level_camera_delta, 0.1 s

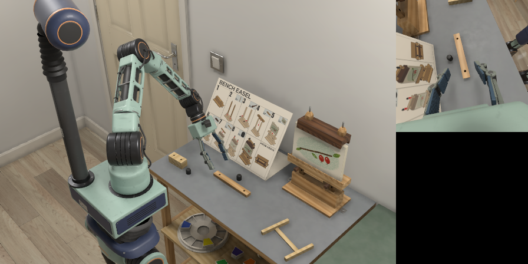R 30 1268 1556, 39 82 -42, -74 0 -67, 73. Base. Camera 1350, -2 58 81, 100 4 0

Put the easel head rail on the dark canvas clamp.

R502506497500500500500 B500500500
